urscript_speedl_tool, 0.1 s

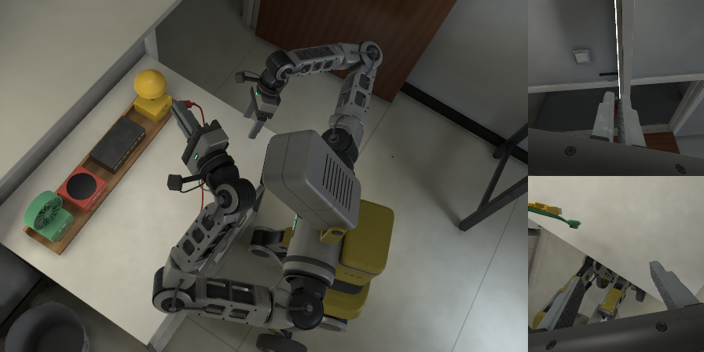R 113 1278 733, -29 89 -35, -13 33 94, 80. L -62 876 525, -55 -3 84, 26 -96 14, 7. Base. Camera 1516, 11 91 41, 99 -12 0

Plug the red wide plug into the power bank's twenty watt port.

speedl(in_tool([0.131, 0.041, 0.094, -0.18, 0.60, -0.24]), a=5) # right
rq_move(70) # right
speedl(in_tool([0.019, -0.064, 0.090, 0.00, 0.00, 0.00]), a=5) # left
rq_move(255) # left
set_base([0.000, 0.000, 0.00])
